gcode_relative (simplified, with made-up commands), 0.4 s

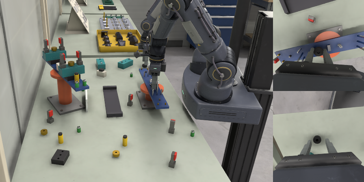R 385 -380 891, 0 0 -100, -26 96 0, 49. L 314 72 950, 0 0 -100, -6 -100 0, 31. Base. Camera 305 1297 1536, 7 -89 -45, -99 -10 4

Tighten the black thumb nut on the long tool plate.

T2 G91 G1 X0.7 Y-0.2 Z-0.2 A0.0 B0.1 C-35.8 S0.0
